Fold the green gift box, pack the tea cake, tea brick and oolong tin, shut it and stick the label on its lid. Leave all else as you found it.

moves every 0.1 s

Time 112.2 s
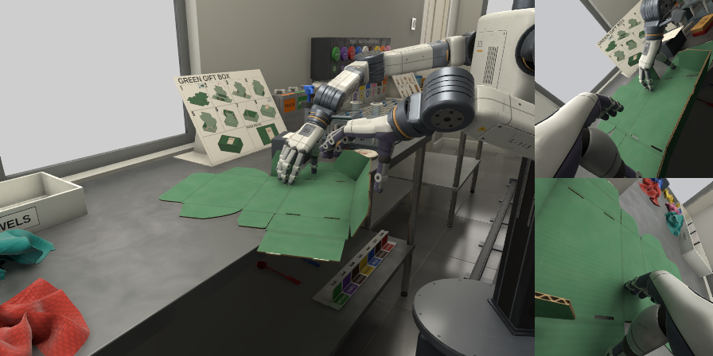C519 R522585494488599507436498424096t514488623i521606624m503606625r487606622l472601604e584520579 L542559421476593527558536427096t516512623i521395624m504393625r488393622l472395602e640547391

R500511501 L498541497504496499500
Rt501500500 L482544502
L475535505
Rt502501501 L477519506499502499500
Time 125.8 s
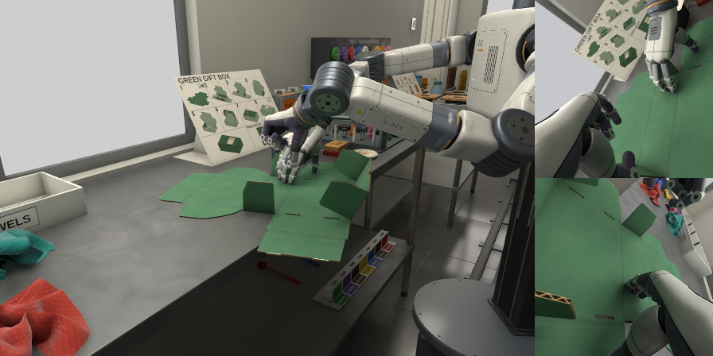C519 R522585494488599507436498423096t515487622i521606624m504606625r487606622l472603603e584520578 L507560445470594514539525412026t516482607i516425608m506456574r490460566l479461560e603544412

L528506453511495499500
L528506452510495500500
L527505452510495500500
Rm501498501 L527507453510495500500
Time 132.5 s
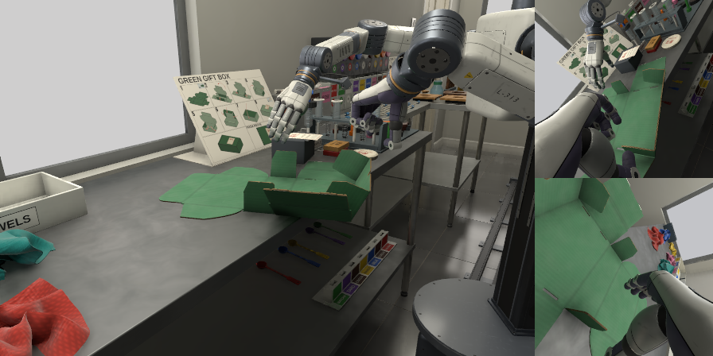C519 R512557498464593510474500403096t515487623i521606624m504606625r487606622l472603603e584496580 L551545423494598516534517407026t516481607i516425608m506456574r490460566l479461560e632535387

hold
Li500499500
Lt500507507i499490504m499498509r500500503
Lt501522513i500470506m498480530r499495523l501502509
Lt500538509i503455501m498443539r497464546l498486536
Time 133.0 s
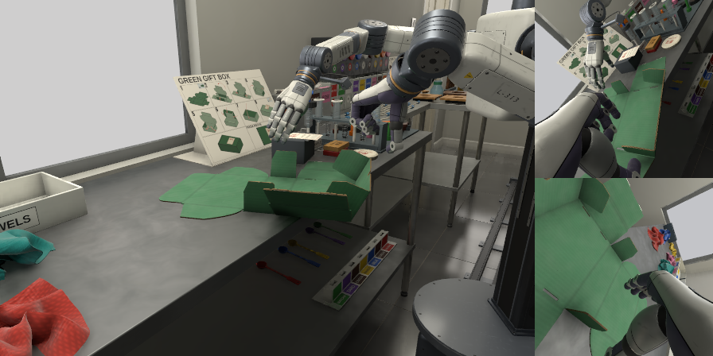C519 R512557498464593510474500403096t515487623i521606624m504606625r487606622l472603603e584496580 L551545423494598516534517407057t517496618i516403614m505446598r490459582l480463567e632535387

Lt497545494i505460495m499421522r496424538l493447543
Lt497532488i505478493m500440503r499423514l489419516
Lt497516489i503491496m500471494l493434490
Lt500506493i501497498m500489495r501483493l498469482
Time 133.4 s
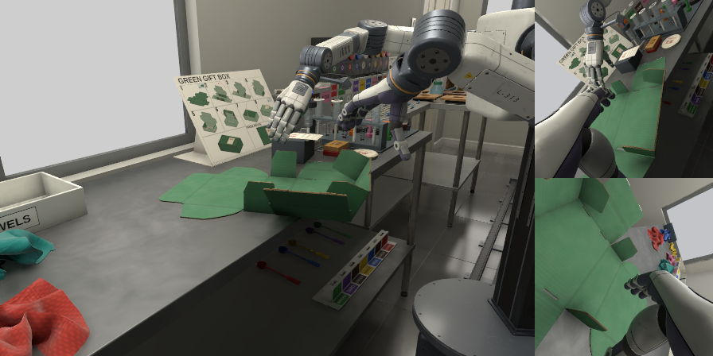C519 R512557498464593510474500403096t515487623i521606624m504606625r487606622l472603603e584496580 L551545423494598516534517407096t514535608i521371608m504374611r487377609l469383592e632535387

Lm500494497r500490494l501491490
hold
Ri499500500m500487500r500495501
Ri497500500m500461491r500471499l501486505 Ll499497496
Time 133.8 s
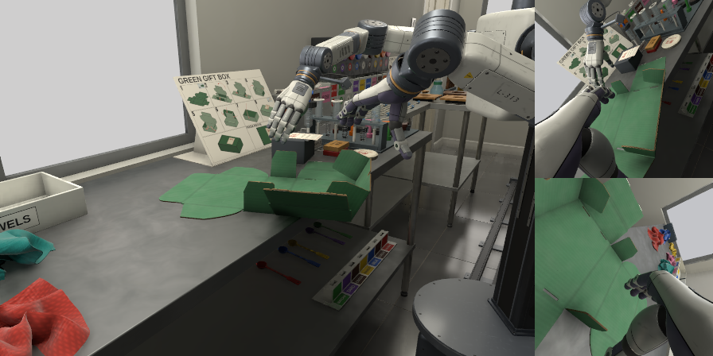C519 R512557498464593510474500403096t515488623i521606624m504597625r487602623l472602603e584496580 L551545423494598516534517407096t515536606i521370607m504370608r487370604l471380589e632535387

Ri495500500m501445468r502440476l505455501
Rm502456454r503443451l507439476 Ll499497496
Ri497499500m501479462r499469450l504456453
Rr501493473l501485460 Ll499497496
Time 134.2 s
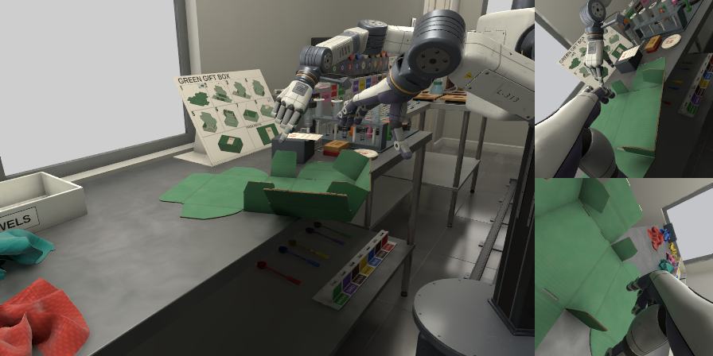C519 R512557498464593510474500403072t515488623i516605624m506544578r489539572l478538572e583496580 L551545423494598516534517407096t515536606i521370607m504370608r487370604l471379589e632535387

Rm501499494
Rr501500498l500501494 Ll499497496
Rr500501496l501500496
Rt500505502i500490502m500500499 L498501503t500496504i500506505m500506505r500506505l501506506
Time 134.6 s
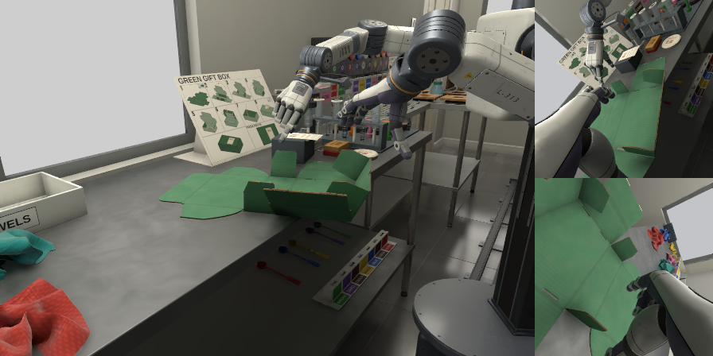C519 R512557498464593510474500403071t515488623i515605624m506543575r490540567l479539560e583496580 L551545423494598516534517407096t515536606i521370607m504370608r487370604l471379588e632535387

R498504500500499498500i500489502 L488507517497503499500t500488510i500512510m500512510r500512510l501512511
R495507501499499497500i500491501 L477513533495507499500i500512510m500512510r500511509l501512510
R493510502499499496500t499506500i500495500 L470516543493510499500t500491507i500513509m500512509r500511508l500508506
R493510502499500496500i500496500 L469517545493510499500t500494504i500514509m500513508r500511507l500504503
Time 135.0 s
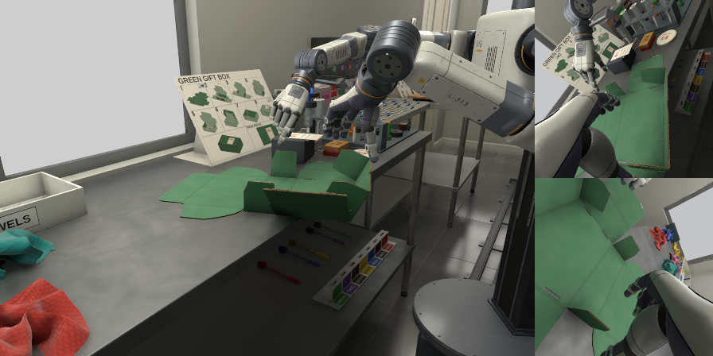C519 R510560499468594509475500403057t515495624i515593625m506543574r490540566l479539559e583500579 L541551436497599510524510404096t515523617i521386620m504385621r487384616l472395602e620538394

R495510501499500496500t500505500i500495497 L471516544493509498500i500507504m500506504r500511507
R495509500499499497500t500505500i500495495 L472517542494509499500t500496502i500506503m500506503r500504503
R496510501499499498500t500506500i500495492 L474524538494509499500t500495503r500503502
R496511501499500498500t500505499i500496492 L479533531495507499500t500495503i500501500m500502500
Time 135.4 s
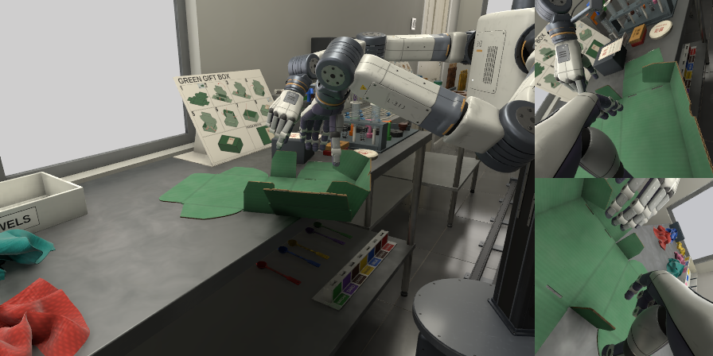C519 R508564499472596507476500403047t515502624i515585618m506543574r490540566l479539559e583505576 L530559452500600501512501401096t515517620i521394624m504393625r487392621l472395602e604540408

R496510501t500505496i500496492 L487543519497504500500t500498500i500504501m500503500
R497510500t500505493i500496493 L495550507t500499500i500500501m500501500
R497510500t500504493i501495493 L500553500t500497501i500498499
R497510500t500505491i501495495 L501551500t500490503i500501500m500501500
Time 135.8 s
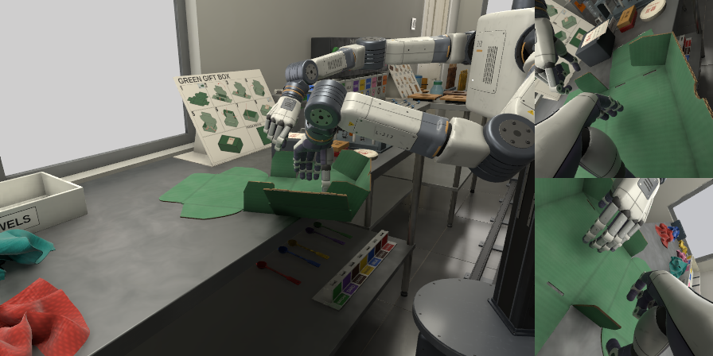C519 R507568499473596507476500403037t515509617i516578609m506543574r490540566l479539559e583509574 L528579455500600499510499400096t515514622i521394623m504394625r487393622l472395602e603547413

R496510501500500499500t500505492i501496498 L500537500t500484504i500506502m500504501
R497511501t500505493i500495500 L500521500t501483504i500508503m500505501
R497510501t500505494i500495500e501514496 L500515499t500504500i500499500m499499501
R496512501t501504496i501495500 L500518499t501509499i500495499m499498501
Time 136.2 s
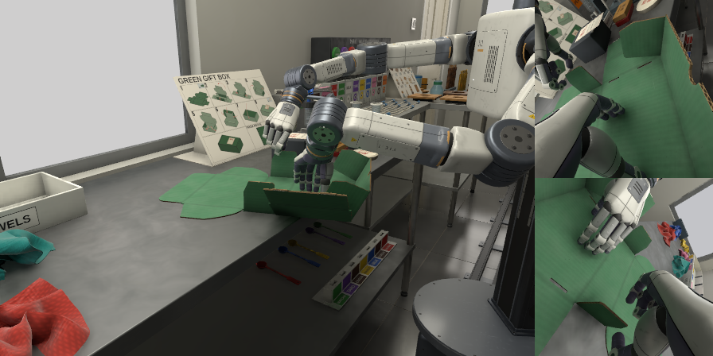C519 R506572500473596507476500403027t515516607i517572608m506543574r490540566l479539559e583513572 L528585456498600501510501400093t514505625i521398625m505397625r487393622l472395602e605550414

R494513501500500500500t501505498i501495500 L500519498t501511497i500494498m499497501
R494513499t501505499i500495500 Lt501510497
R494513499t501505500i500495500 Lm498496501
R494512499i501495500 Lt501506498m498496502
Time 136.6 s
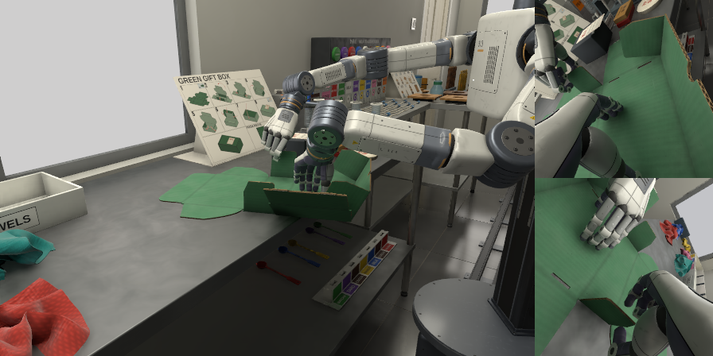C519 R505576500473596507476500403018t517522606i517566608m506543574r490540566l479539559e584517570 L528585455497600503510503401096t515513623i521394624m505396624r487393622l472395602e605550414

R495509501t501503500i501495500 Lt501504498m497496502
R496505500t500504500i500495500 Lm497495502
Rt500504500i500495500 Lt501501499m497495502
Rt500505500i500495500 Lt501499500m497495502
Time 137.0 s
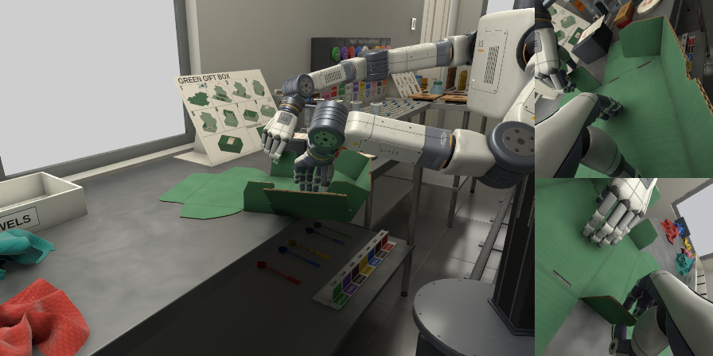C519 R505577500473596507476500403010t517526606i518560608m506543574r490540566l479539559e584518569 L528585455497600504510504401096t515516621i521394624m505395624r487393622l472395602e606550414

Rt501505500i501495500 Lt501500500m497495502
Rt501505500i501495500
Rt500504500i500495500 Lm496494502
Rt500504500i501495500 Lt500500501
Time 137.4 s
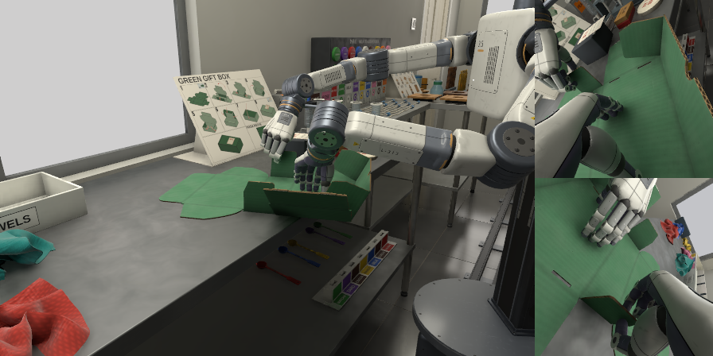C519 R505577500473596507476500403001t518532607i519554608m506543574r490540566l479539559e584518569 L528585455497600504510504401096t515516621i521394624m505395625r487393622l472395602e606550414

Rt500504500
Rt500504500 Lt501498501m496494501
Rt500500499i500499500 Lt501497501
Rt500502498i500497498 Lt501496501
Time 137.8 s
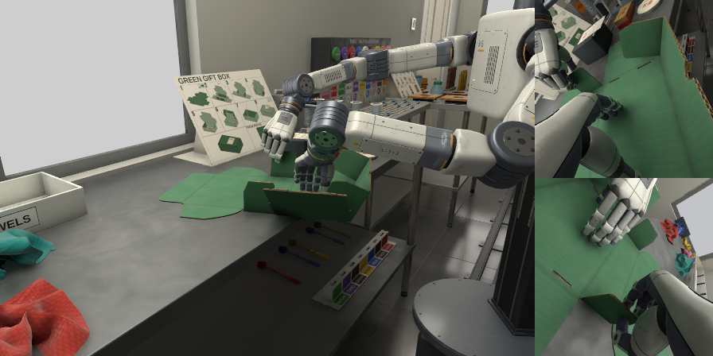C519 R505577500473596507476500403000t518534607i520551608m506543574r490540566l479539559e584518570 L528585455497600504510504401096t515515622i521394624m504394626r487393622l472395602e606550414

Rt501506496i501494496m500500497r500500497l500500498 Lt502496501m496493500
Rt501510495i502491494l501500497 Lt503496501
Rm500500497r500500497 Lt503498501
Rt501510495i502490494m500500497r500500497l501501497 Lt502501500
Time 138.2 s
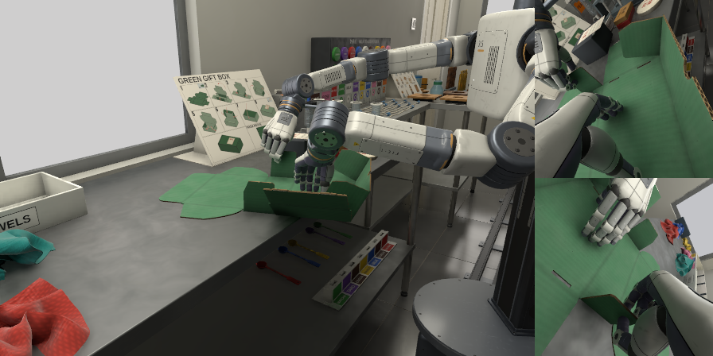C519 R505577500473596507476500403000t518536606i519550607m506544571r490540563l479539557e584518569 L528585454497600504509504401096t515514622i521394624m504393626r487393622l472395602e606550414

Rm500500497r500500497 Lt502503499
Rm500500497r500500497l500500498 Lt503504499
R499501500500500500500i502491494m500500497r500500497l500500498e500503504 Lt502505498
R501499499500500501500e500501509 Lt501505498
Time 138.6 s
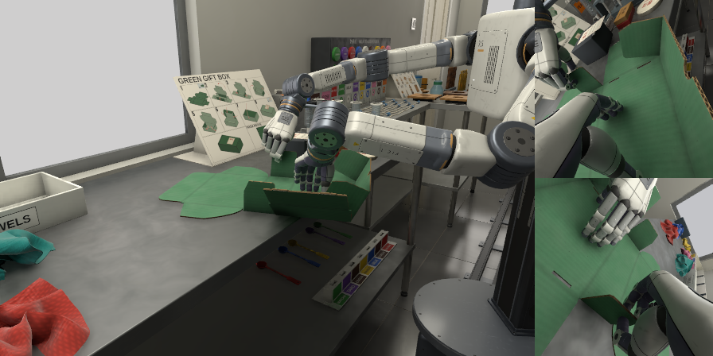C519 R505577500472596507476500403000t518535606i519550608m506545568r490539559l479540554e584518570 L528585455497600504509504401096t516518621i521394624m504394625r487393622l472395602e606550414

R503497499501500501500m500500497r500501498l500501498e500501510 Lt500503499m495494500
R505496498501500502500 Lt499502499
R507495497501500503500m500500497r500501498 Lt499501499m495493500
R509495497501500503500 Lt499500499
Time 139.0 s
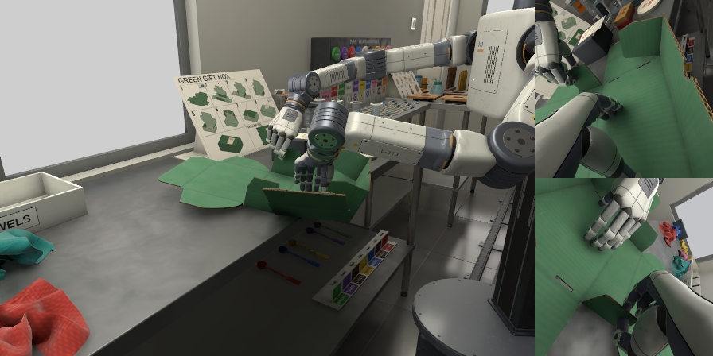C519 R508575499468595508476500403000t518535606i519550608m506545565r490540557l479541552e584518575 L528585455497600504509505401096t515520619i521394624m504392625r487393622l472395602e606550414

R511495496501500503500m500500498r500501499l500501499 Lt501498500
R512495495501500503500 Lt499500500m496497501
R514495494501500503500t501512494i502490492m500500499r499502499 Lt498502500m499503501
R516495494501500503500 Lt500506497i500503501m501510502
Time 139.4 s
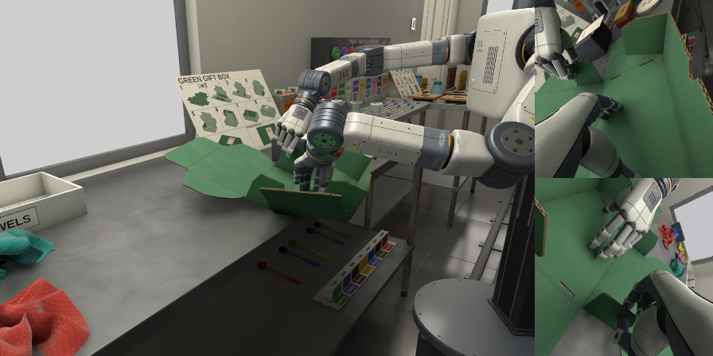C519 R513572498464593509476500403000t518536607i520550608m506545563r490542556l478542551e583514580 L528586455498600503510504401096t514521619i521394624m502384623r487393622l472395602e606551414

R518497493500500504500 Lt501495502i499509503m502515503
R518500493501500504500 Lt501485504i499508503
R519503493501500504500 Lt500482505i499509503
R519506493502500504500e500493505 Lt500482504m501514503
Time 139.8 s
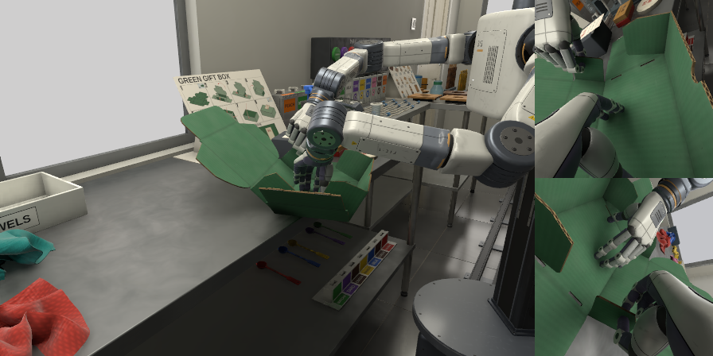C519 R520571497457590510475499403000t517536607i520550608m506545563r490542556l478542551e584511584 L528585456498600502510502400096t514515621i522397625m504386623r487393622l472395602e605550414

R519509493502500504500e500494503
R518512493502500504500 Lt501488502i498507502m500512503
R517516493502500503500
R516519494502500503500
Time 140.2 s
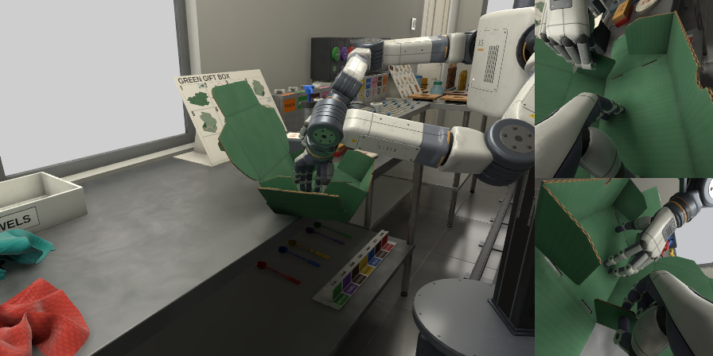C519 R527573495451587512475499403000t517536606i520550608m506545563r490542556l478542551e584510586 L528585456498600501509501400096t514509622i522399626m504389624r487393622l472395602e605550414

R512520496502500503500
R508519497501500503500
R503516498501500501500
hold
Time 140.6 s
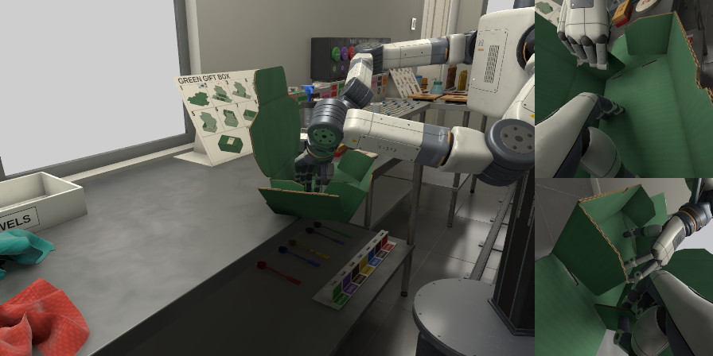C519 R531576493448584512476499403000t517536606i520550607m506545563r490542556l478542551e584514586 L528585456498600501509501400096t514509622i522399626m504389624r487393622l472395602e605550414

hold
hold
R500508500
R504507500
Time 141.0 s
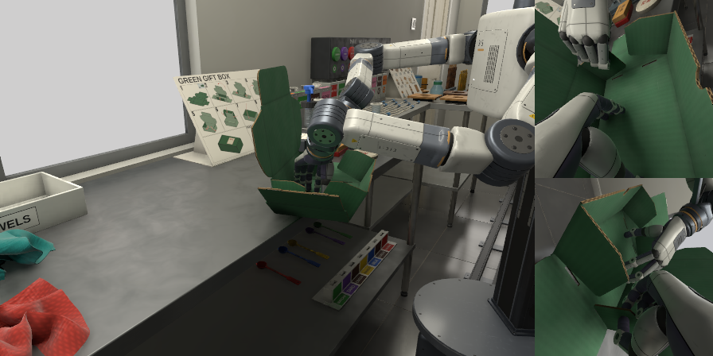C519 R532577493448584512475499403000t517536606i520550607m506545563r490542556l478542551e584514586 L528585456498600501509501400096t514509622i522399626m504389624r487393622l472395602e605550414

R506508499
R505509498
R504510498
R503510498
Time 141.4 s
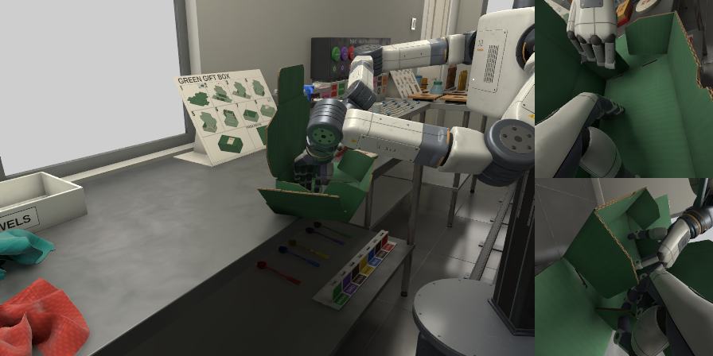C519 R534579493448584512476499403000t517536606i520550608m506545563r490542556l478542551e584515587 L528585456498600501509501400096t515509622i522399626m504389624r487393622l472395602e605550414

hold
R501507499
hold
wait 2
Rt504515492i503486490r500501500 L504497492t501495501i499502500m500507501r500498499l500498499
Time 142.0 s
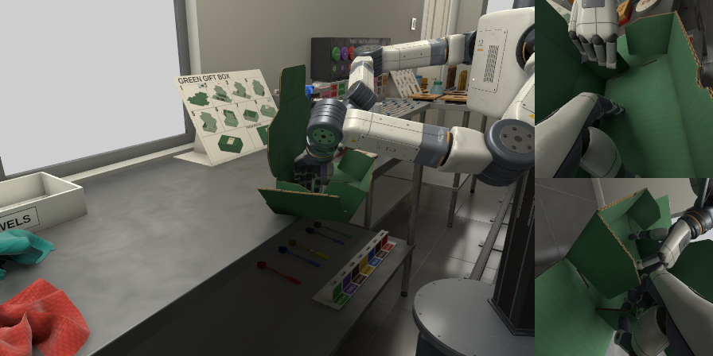C519 R534579493448584512476499403000t516537606i520550608m506546563r490542556l478542551e584516587 L528585456498600501509501400096t514509622i522399626m504389624r487393622l472395602e605550414

Rt504516491i503485489 L509476487499498497500t502509499i499489496m500496496r500492495l500493495
L508456488501495498500t501526488i500475486m500482487r500484489l499485488
L506444493503493498500t503528484i500470481m500477485r500482487l498484485
L503444495504491497500t499516487
